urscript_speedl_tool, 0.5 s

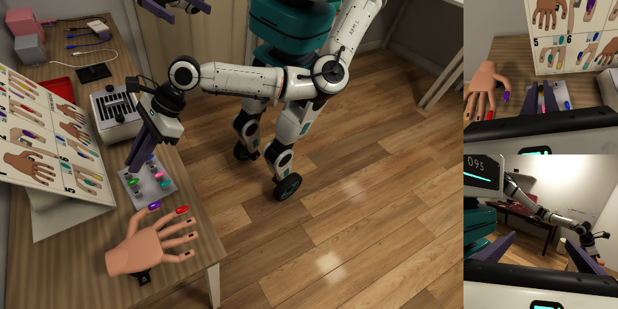R -110 289 753, 74 12 -66, -65 -9 -75, 128. L -224 487 361, -53 77 -34, -55 -2 83, 13. Base. Camera 598, 3 77 63, 100 -3 0

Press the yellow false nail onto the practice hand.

speedl(in_tool([0.000, 0.000, 0.000, 0.00, 0.00, 0.00]), a=5) # right
rq_move(0) # right
speedl(in_tool([-0.080, -0.237, -0.084, -0.09, 0.00, 0.12]), a=5) # left
rq_move(255) # left
set_base([0.000, 0.000, 0.000])
